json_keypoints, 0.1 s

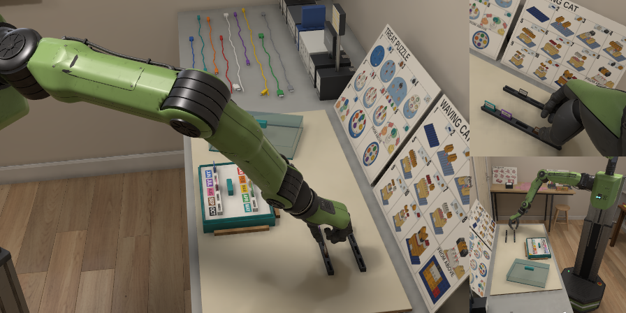R 360 -630 892, 16 13 -98, 62 -79 0, 15, tips 15 32 124, 24 62 125, 6 62 125, -10 40 66. Base. Camera -589 -1042 1789, 69 46 -55, 53 -85 -5
{"arm": {"points": [340.0, -645.7, 1009.6, 348.6, -616.5, 892.2, 370.5, -644.5, 892.2], "thumb": [14.8, 31.6, 124.4], "index": [23.7, 62.4, 125.2], "middle": [5.9, 61.8, 125.3], "ring": [-9.9, 40.2, 66.1]}, "base": [0.0, 0.0, 0.000]}

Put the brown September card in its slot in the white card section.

{"arm": {"points": [339.6, -645.9, 982.1, 348.4, -616.8, 864.7, 370.1, -644.5, 864.7], "thumb": [14.9, 32.2, 124.4], "ring": [-9.9, 40.8, 65.4]}}
